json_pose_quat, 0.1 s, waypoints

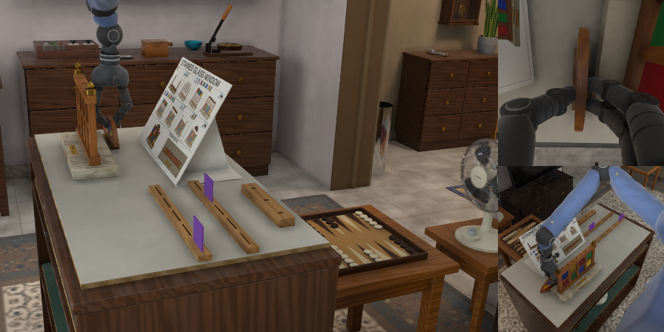R 646 104 90, -3 0 -100, -100 -2 3, 9, tips 0 -16 176, 15 15 178, -15 15 178. Base. Camera 349 -1748 610, 36 87 -34, 93 -37 4
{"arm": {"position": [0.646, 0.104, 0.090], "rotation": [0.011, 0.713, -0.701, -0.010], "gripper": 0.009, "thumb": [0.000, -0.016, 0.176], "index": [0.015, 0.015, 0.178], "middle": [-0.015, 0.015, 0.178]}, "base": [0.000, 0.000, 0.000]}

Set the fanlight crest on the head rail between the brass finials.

{"arm": {"position": [0.647, 0.104, 0.106], "rotation": [0.006, 0.716, -0.698, -0.008], "gripper": 0.000, "thumb": [0.000, -0.003, 0.170], "index": [0.015, 0.003, 0.174], "middle": [-0.015, 0.004, 0.174]}, "base": [0.000, 0.001, 0.000]}
